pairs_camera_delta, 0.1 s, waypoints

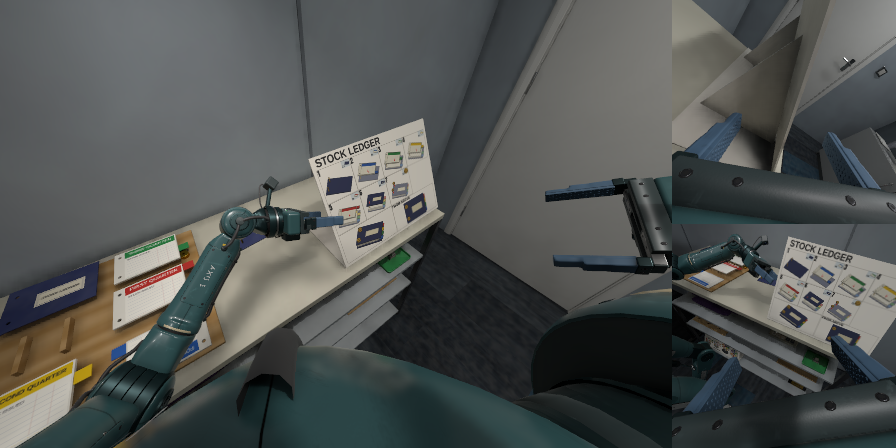R 349 3 350, -74 7 66, 32 -84 44, 110. L -24 -16 563, 85 -8 53, 53 14 -83, 100. Base. Camera 520, 0 -71 -70

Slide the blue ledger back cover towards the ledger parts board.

R: position x=+0 y=+0 z=+0 | L: position x=-90 y=+7 z=+21 rotation rx=-2.3 ry=-7.8 rz=+11.6
